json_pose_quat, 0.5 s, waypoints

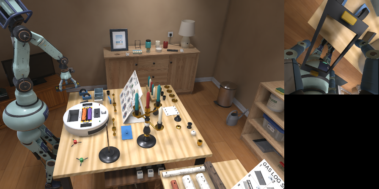R 285 139 144, 1 -1 -100, 25 -97 1, 128, tips 0 -68 147, 63 38 146, -63 38 146. Base. Camera 570 -1560 1080, 19 82 -53, 98 -21 2
{"arm": {"position": [0.285, 0.139, 0.144], "rotation": [0.005, 0.992, 0.125, 0.004], "gripper": 0.128, "thumb": [0.000, -0.068, 0.147], "index": [0.063, 0.038, 0.146], "middle": [-0.063, 0.038, 0.146]}, "base": [0.000, 0.000, 0.000]}

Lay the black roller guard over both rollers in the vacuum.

{"arm": {"position": [0.289, 0.140, 0.143], "rotation": [0.005, 0.992, 0.125, 0.001], "gripper": 0.113, "thumb": [0.000, -0.063, 0.147], "index": [0.062, 0.036, 0.147], "middle": [-0.063, 0.036, 0.147]}, "base": [0.056, -0.002, -0.027]}
